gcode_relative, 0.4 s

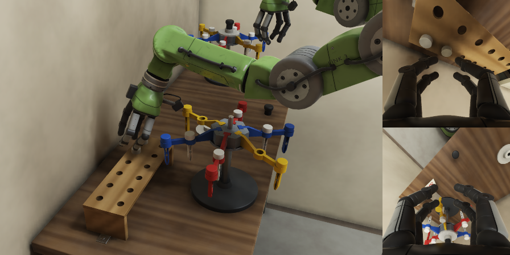R 387 -455 234, 0 0 -100, 67 75 0, 29, tips 18 -23 146, 18 23 146, -18 23 146, -18 -23 147. L 645 90 118, 35 22 -91, -50 87 2, 31, tips 18 24 147, 18 -23 147, -18 -23 146, -18 24 146. Base. Camera 273 814 647, 24 -82 -52, -95 -30 3

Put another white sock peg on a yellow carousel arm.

T1 G91 G1 X-0.3 Y0.0 Z0.1 A0.0 B0.0 C0.0 S29.3
T2 G91 G1 X-0.7 Y-0.7 Z-15.3 A0.2 B-0.2 C-0.3 S31.6
